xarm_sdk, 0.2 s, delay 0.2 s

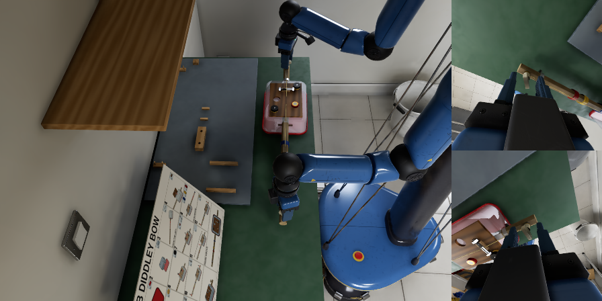R 423 -375 102, 0 0 -100, -31 -95 0, 42. L 441 278 99, 0 0 -100, 29 -96 0, 43. Base. Camera 493 830 1142, 11 -59 -80, -99 -8 -8
right.set_servo_cartesian([423.0, -374.7, 101.6, 180.0, 0.1, -17.9])
right.set_gripper_position(376)
left.set_servo_cartesian([441.4, 278.3, 99.1, -179.7, 0.2, 16.9])
left.set_gripper_position(384)
base.move(0.0, 0.0, 0.0)

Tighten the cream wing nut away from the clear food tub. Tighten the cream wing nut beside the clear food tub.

right.set_servo_cartesian([423.1, -374.8, 101.8, 180.1, 0.0, -2.8])
right.set_gripper_position(14)
left.set_servo_cartesian([441.6, 278.2, 99.3, -179.7, 0.2, 31.9])
left.set_gripper_position(23)
